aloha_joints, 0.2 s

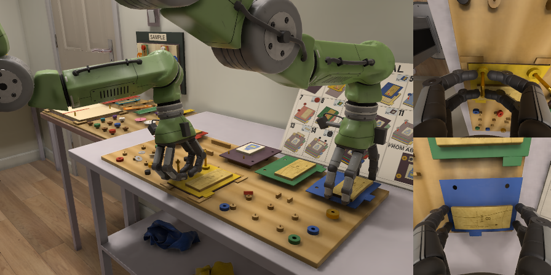R joints 8 21 27 36 149 101 141, 588 -265 838, 0 0 -100, 100 1 0, 120, tips 18 -68 147, 18 68 147, -18 68 147, -18 -68 147. L joints -20 -17 22 91 48 -112 -122, 371 37 826, 0 -22 -98, 100 1 0, 14, tips 18 15 130, 18 -15 130, -18 -11 129, -18 10 129. Torso joints 815. Base. Camera -100 -529 1183, 66 68 -33, 71 -70 -2
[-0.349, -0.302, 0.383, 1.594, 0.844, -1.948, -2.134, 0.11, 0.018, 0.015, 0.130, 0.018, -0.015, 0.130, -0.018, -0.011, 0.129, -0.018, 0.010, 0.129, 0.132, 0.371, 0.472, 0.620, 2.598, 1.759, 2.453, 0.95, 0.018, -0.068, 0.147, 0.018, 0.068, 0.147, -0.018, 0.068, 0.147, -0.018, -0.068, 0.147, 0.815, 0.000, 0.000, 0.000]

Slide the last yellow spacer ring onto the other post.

[-0.348, -0.301, 0.379, 1.592, 0.838, -1.937, -2.141, 0.00, 0.018, 0.012, 0.130, 0.018, -0.011, 0.129, -0.018, -0.010, 0.129, -0.018, 0.010, 0.129, 0.132, 0.373, 0.471, 0.619, 2.598, 1.758, 2.454, 0.95, 0.018, -0.068, 0.147, 0.018, 0.068, 0.146, -0.018, 0.067, 0.147, -0.018, -0.067, 0.147, 0.815, 0.000, 0.000, 0.000]
